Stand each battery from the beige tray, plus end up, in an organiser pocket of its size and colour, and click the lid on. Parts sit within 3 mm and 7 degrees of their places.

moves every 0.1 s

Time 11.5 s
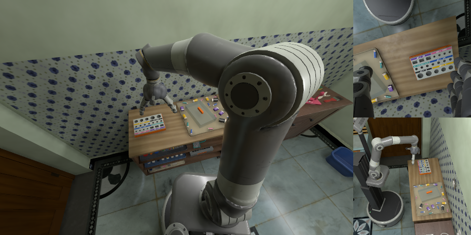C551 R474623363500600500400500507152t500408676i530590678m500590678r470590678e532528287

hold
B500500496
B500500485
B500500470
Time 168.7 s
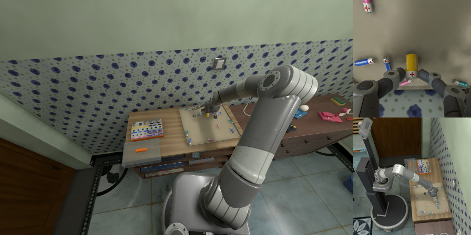C551 R565687415497593538400500491023t500475676i530618663m500521678r470618663e577553320

R501501493490500499500
R501502495483500499500
R501502495481500499500
R500502497480500498500
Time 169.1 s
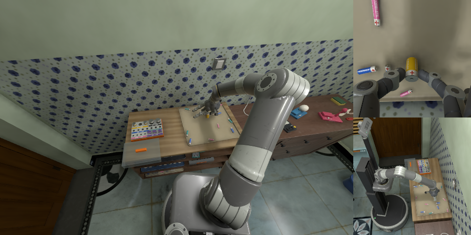C551 R566688412499599514400500491022t500475676i530618663m500521678r470618663e578557324

R499501499481500498500
R499501500488500499500
hold
hold
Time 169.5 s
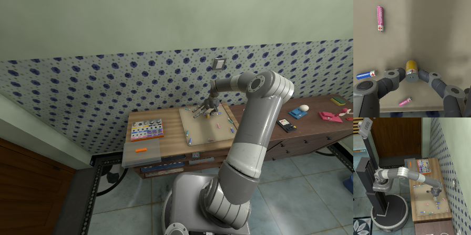C551 R566688411500600500400500491023t500475676i530618663m500521678r470618663e576563330

R499500500
hold
hold
Rt500504499i500498501m500495499r500498502
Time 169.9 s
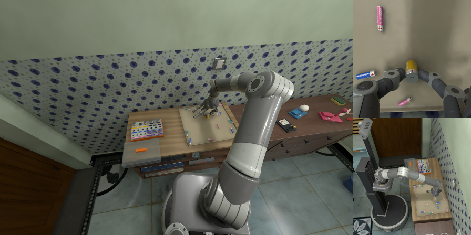C551 R565688411500600500400500491022t500475676i530618663m500521678r470618663e575563330

R500498500i500496503r500496503
R499485500t500505499i500495504
R494472499500501500500t500504499i500493505m500494498
R478471496500505500500i500495503r500496502
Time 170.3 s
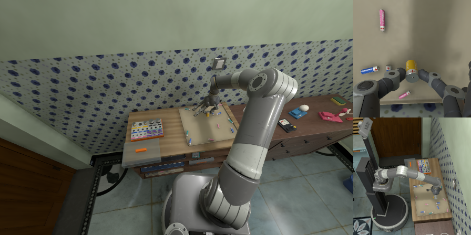C551 R563680411500600501400500493022t500476676i530611668m500521678r470613666e574560328

R460477493499510500500r500496503
R451484492499512500500i500497502r500495503
R448489491499513500500i500496502r500495503
R449492491499513501500
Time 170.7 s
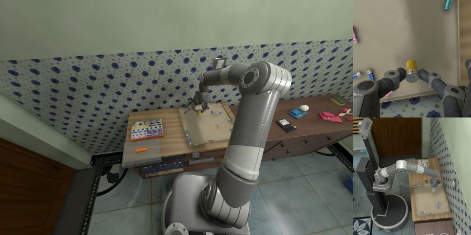C551 R542674407500600500401500512022t500476676i530606670m500521678r470607670e564553326

R448492491499513501500
R448492491499513501500
R448492491499513501500e479496501
R448492491499513501500e479497501
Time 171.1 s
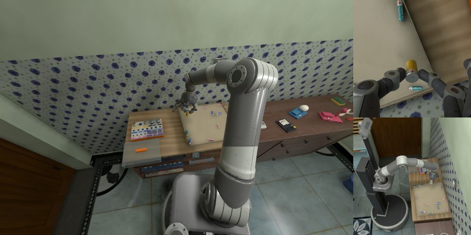C551 R519671403499600498405499532022t500476676i530605671m500521678r470606670e553551326

R449493491499513501500e477498501
R448494491499513501500
R448495491500513501500
R447496491500512501500
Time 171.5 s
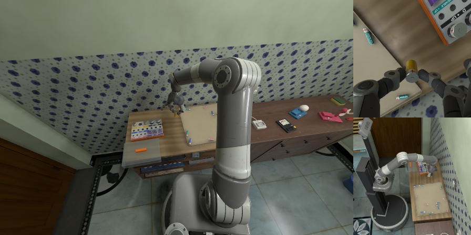C551 R499668399498600498412499548022t500476676i530605671m500521678r470606670e542550326

R448497491499513501500
R448498491499513501500
R448498491500513501500
R448498491500513501500
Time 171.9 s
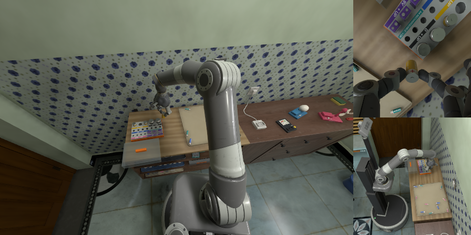C551 R472667395496600498426499567022t500476676i530605671m500521678r470606670e530552327

R448499491500513501500
R448500491500513501500
R448500491500513501500
R448500490501513501500
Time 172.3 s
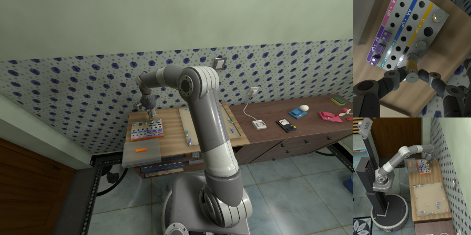C551 R449667391495600498441499581022t500476676i530605671m500521678r470606670e516556327

R449501491501513502500
R451506491500512502500
R458512493500510501500
R475518495500506501500e484515504
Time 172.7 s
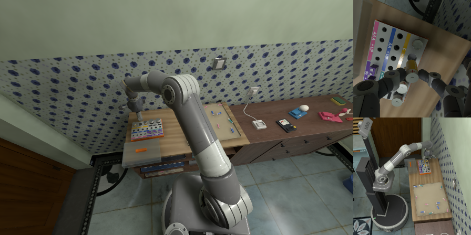C551 R429671387494600499455498590022t500476676i530605671m500521678r470606670e503563327

R492519498e495510506
R501512501e500505504
Re501501501
hold
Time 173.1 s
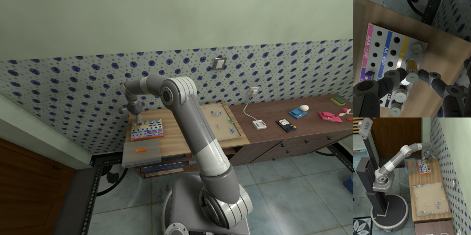C551 R428676387493600499456498590022t500476676i530605671m500521678r470606670e501566329

R501499499
hold
hold
R500503500501500499500i500501500m500495499
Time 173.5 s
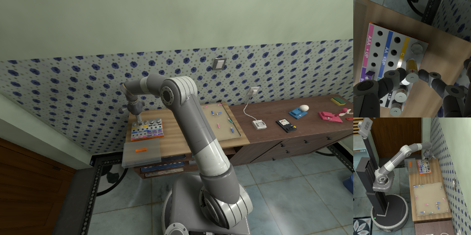C551 R428676387493600500456497590022t500476676i530605671m500521678r470606670e502566329

R501507500502500498500t500503499i500502499m500496499r500501499
R501509500502500498500i500503499r500502499
R501508500501500498500i500503498r500503498
R501507499i500503498r500503498
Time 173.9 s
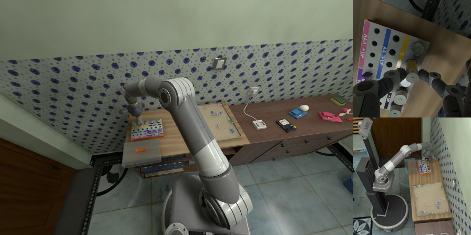C551 R429679387496600502456497590022t500476676i530609669m500521678r470608669e499567328

R500505499t500502499r500503498
R502503501i500502498
R504502502i500502499r500502499
R503503501
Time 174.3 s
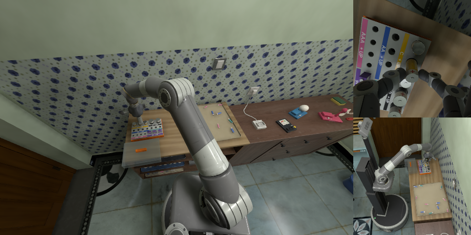C551 R430681387496600502456497590022t500476675i530612667m500521678r470611667e499567329

R500503499
R497503498
R495503497
R495503497
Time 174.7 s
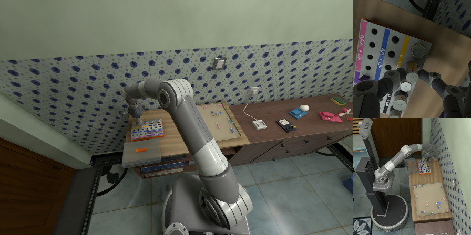C551 R428683387496600502456497590022t500476675i530612667m500521678r470612667e499568329

R497503498
R499505499i500501499m500496499r500501499
R500508500
hold
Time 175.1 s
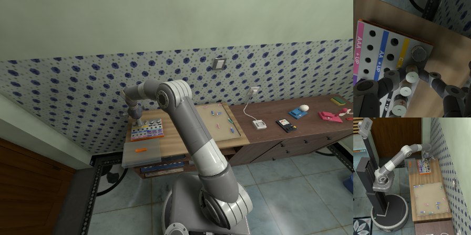C551 R428685386496600502456497590022t500476675i530613667m500521678r470612666e498570329

hold
hold
hold
Rm500497499
Rt500501500m500499500
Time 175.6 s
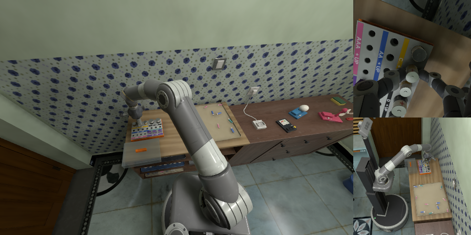C551 R428685386496600502456497590022t500476675i530613666m500522679r470613666e498570329

R501500500t500499500m500501500
Rt500498500m500502500
R500500500t500498500
hold
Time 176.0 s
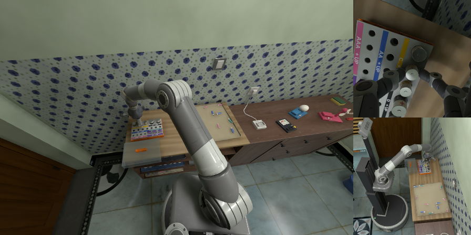C551 R428685386496600502456497590026t500474676i530613666m500523679r470613666e498570330

R500498500i500502499m500502500r500502499
R500488500i500507495r500507495
R503478499500502500500i500508493m500501499r500509493
R514475496500508500500i500507494r500508494
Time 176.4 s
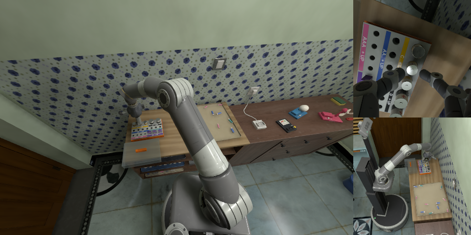C551 R429679386496600502459497591028t500474676i530619661m500525678r470620661e499567328

R526478494500513501500t500496500i500506495m500503500r500505495
R534486493500516502500r500503497
R536494491500518501500m500503500e523475489
R536498491500519501500
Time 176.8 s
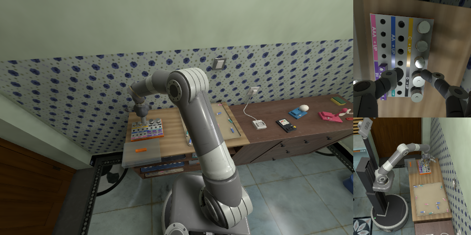C551 R443674383495600504483495598034t500470676i530625657m500528678r470624657e508555323

R536498491500518501500
R536498491500518501500
R536498491501518501500
R536498492501518501500
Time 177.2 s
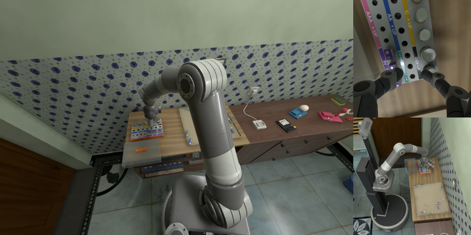C551 R459673379494600507512494599035t500470676i530624657m500528678r470624657e516546316

R536498492501518501500
R536498492501518501500
R535499493500518501500
R535499495500518501500
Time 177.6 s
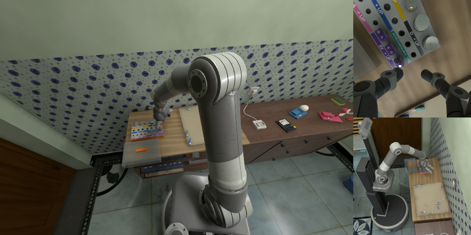C551 R473673376494599510536493593035t500470676i530624657m500528678r470624657e521539309

R535499496501518500500
R535499498501518500500
R534499499501518500500
R533499502502519500500
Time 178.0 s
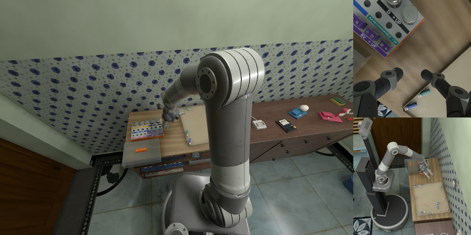C551 R489672375496599513560492579035t500470676i530624657m500528678r470624657e525535304

R533500504502518500500
R533500506501518500500
R533501508501518500500
R532501510502518500500
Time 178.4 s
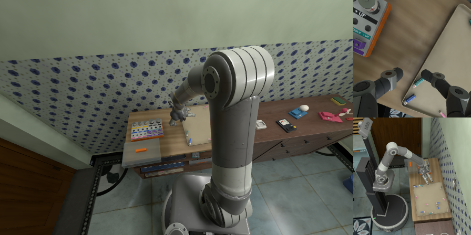C551 R505673378500599516582491556035t500470676i530624657m500528678r470624657e527534301

R531501512502518499500
R531501514502518499500
R530501516502518500500
R530502518502518500500
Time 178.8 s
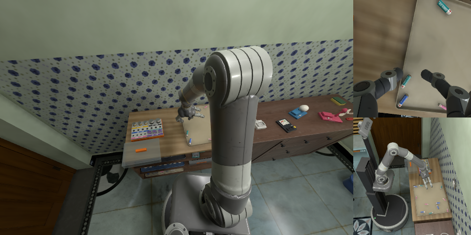C551 R519673385505598518595490531035t500470676i530624657m500528678r470624657e528535303

R530502520501518499500
R529502522501518499500
R529503524502519499500
R529503525502519498500
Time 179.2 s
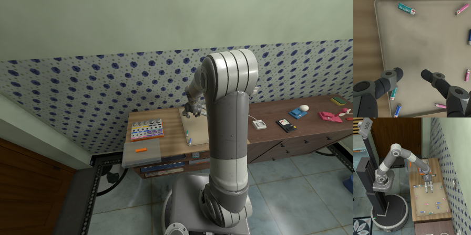C551 R530674394510598518599489506035t500470676i530624657m500528678r470624657e527538310

R528503527502518498500
R528503529502518499500e501515521
R528503530502518499500
R529503531501518498500
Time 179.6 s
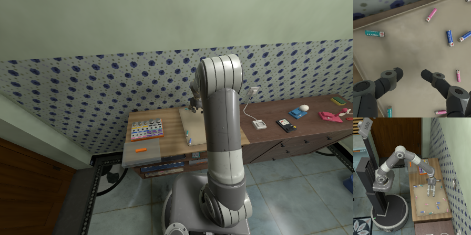C551 R544676408517597515596487474035t500470676i530624657m500528678r470624657e527545319

R527503531501518498500
R527504531502518498500
R529504531502518498500
R529503531501518499500
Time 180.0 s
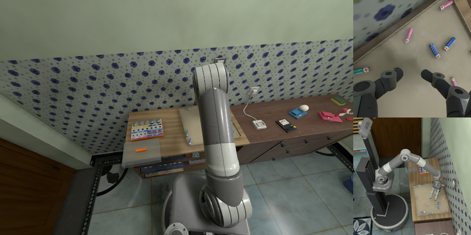C551 R557677422524597511584485448035t500470676i530624657m500528678r470624657e526556330

R527504531501518499500
R527506530501517498500
R525509527501515498500
R516515518501510499500
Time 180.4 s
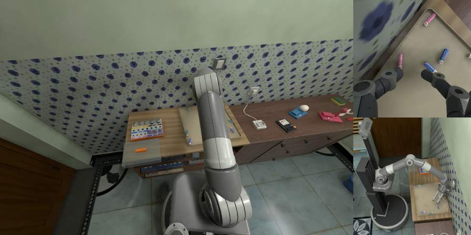C551 R568681434527596505568484429035t500470676i530624657m500528678r470624657e529571342

R507518507
R501511501
hold
R499500500501500500500
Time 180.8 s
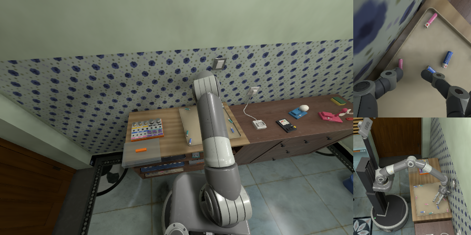C551 R569685435528596505567484428035t500470676i530624657m500528678r470624657e530576345

hold
hold
R501507500
R501514500
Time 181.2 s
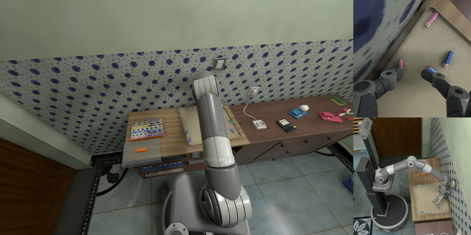C551 R569687435528596505567484428035t500470676i530624657m500528678r470624657e530576345

R501514500
R501510499
R501507499
R500506500
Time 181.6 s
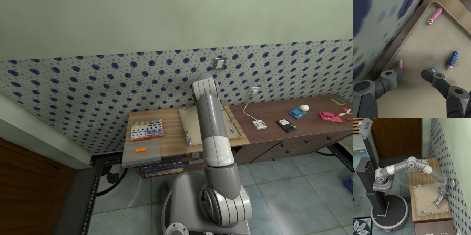C551 R570691435528596505567485428035t500470676i530624657m500528678r470624657e530579346

hold
R500501499
R504500496
R507500492
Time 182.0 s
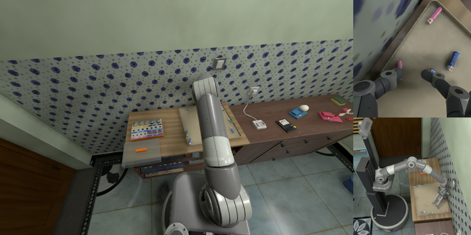C551 R570692434528596505567485428035t500470676i530624657m500528678r470624657e530579346

R509501490
R510501489
R510501490
R509501491
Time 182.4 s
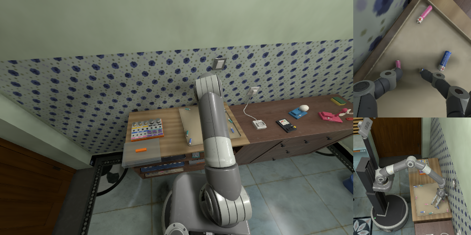C551 R574691430527596506567485428036t500469676i530624657m500528678r470624657e531575344

R506499494
R503497497
R501492500
R499488501
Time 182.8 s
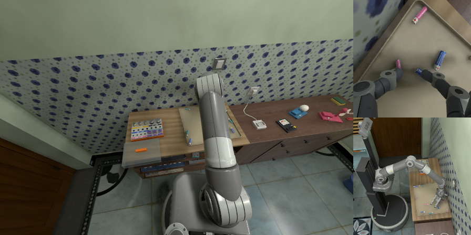C551 R575689428528596505567485428036t500469676i530624657m500528678r470624657e531573343

R499485501
R500485500
R499491500e502495497
R499497500e502498499
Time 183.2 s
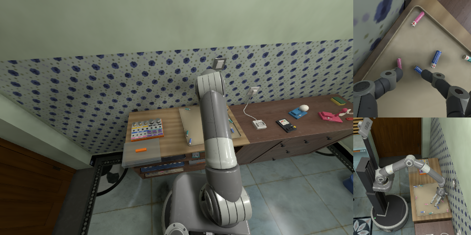C551 R575684428528596505567485428036t500469676i530624657m500528678r470624657e531570342

Re501500500
hold
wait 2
R501500500
R502500500
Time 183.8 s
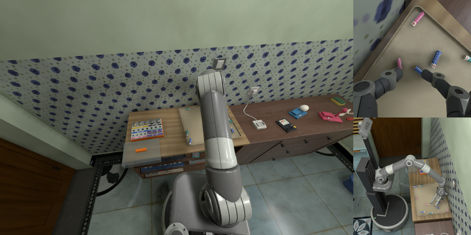C551 R575684428528596505567485428036t500469676i530624657m500528678r470624657e532570342

hold
hold
hold
R504493500500503501500
R510487500500507502500
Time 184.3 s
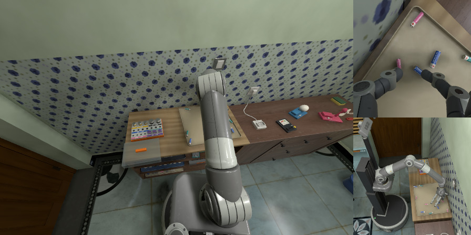C551 R576683428527596505566485426036t500469676i530624657m500528678r470624657e533570342

R517489500500511504500
R521496501499514506500
R524500503499515507500
R524501504500515507500
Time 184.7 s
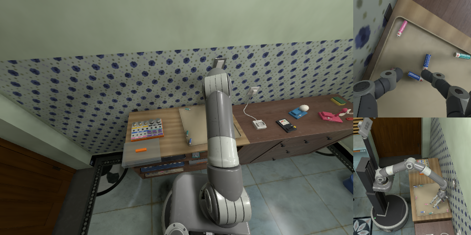C551 R585680429520598499551489415036t500469676i530624657m500528678r470624657e540573344

R523501506501516507500
R522501510501516507500
R522502515502516507500
R521504517502516507500
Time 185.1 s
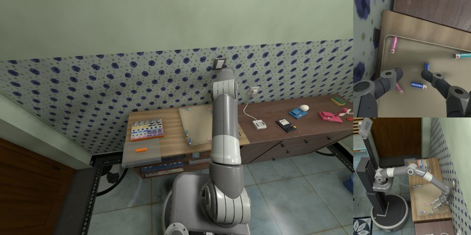C551 R594681433509600497529494405036t500469676i530624657m500528678r470624657e551583348

R520504518503515506500
R519505517503513505500
R513508512502509504500
R506511508502505502500
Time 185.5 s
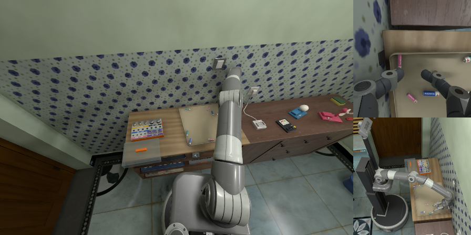C551 R602683440501600499510499401032t500473675i530624657m500528678r470624657e563597351

R500508506
Rt500495501
Rt500493501
R498502503497500500500t500492501
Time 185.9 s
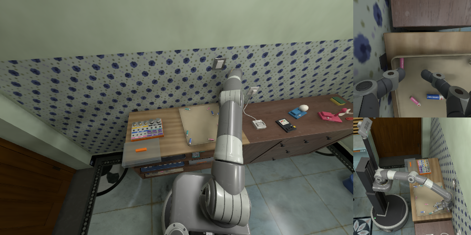C551 R603685441500600503509503400031t500474676i530624657m500528678r470624657e563596351

R498501502t500492500
R499499494496501501500t500491500
R500497486495503503500t500488500m500502500
R499497486496507506500t500490500m500503500
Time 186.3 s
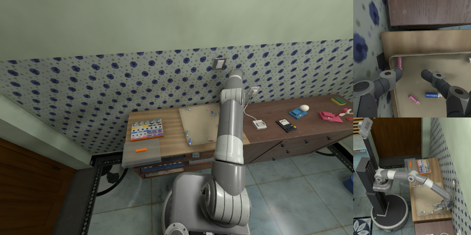C551 R602685437498600501506501400039t500466676i530624657m500529678r470624657e563593349

R499497491497510508500t500496500m500505500
R498498496498512510500t500501500
R497499500499512510500t500499500m500505500
R496499501500512511500m500504500
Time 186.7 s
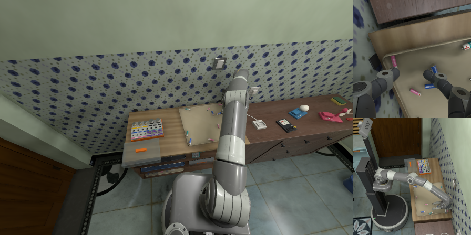C551 R601684435484599500489499401048t500463676i530624657m500534678r470624657e568596349

R496500502500512511500
R496500504501512510500
R496502505501513510500
R495501506502512510500
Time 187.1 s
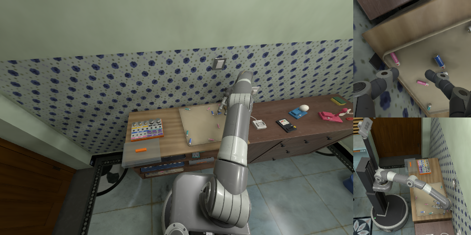C551 R599684437470595506470496405052t500461676i530624657m500536678r470624657e574600348

R497502506503511509500
R497501505502508507500
R498501503501505504500
R499500502501503502500
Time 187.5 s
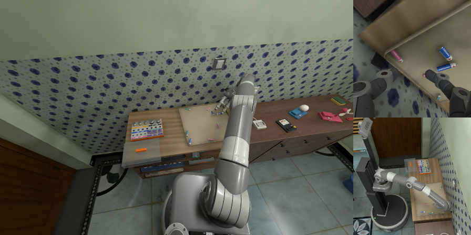C551 R598685440461591513459495409052t500461676i530624657m500536678r470624657e577600347

hold
hold
hold
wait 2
R499500500
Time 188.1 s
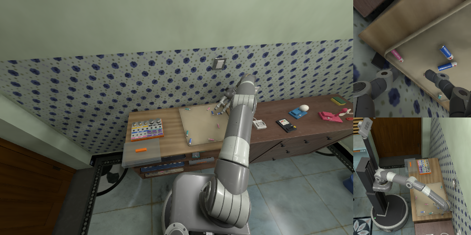C551 R598685440461591513458495409052t500461676i530624657m500536678r470624657e577600347

hold
R499500500
hold
hold
R500508499
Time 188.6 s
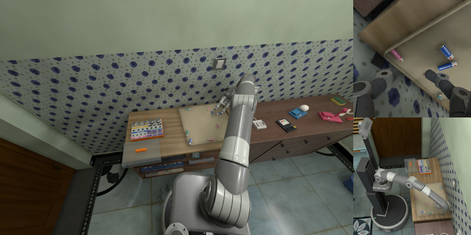C551 R597685440461591513458495409052t500461676i530624657m500536678r470624657e577599347

R500515499
R500515500
R501510500
R501507500
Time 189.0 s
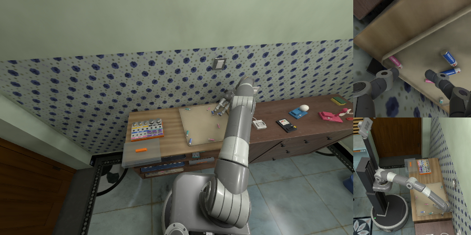C551 R597690440461591513458495409052t500461676i530624657m500536678r470624657e577602347

R500506500
R500504500
Rt500501500m500499500
R500500498t500504499i500499501m500494499r500499502
